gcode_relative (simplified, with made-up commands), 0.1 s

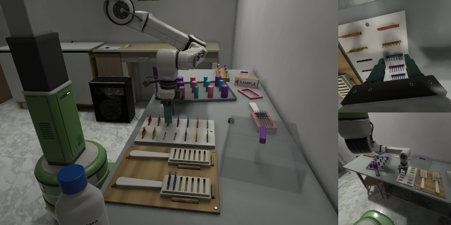R 558 -192 894, 0 0 -100, 0 100 0, 54. Base. Camera 690 -987 1314, -15 88 -45, 99 15 -3

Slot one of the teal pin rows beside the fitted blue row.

G91 G1 X-0.1 Y-0.3 Z-0.9
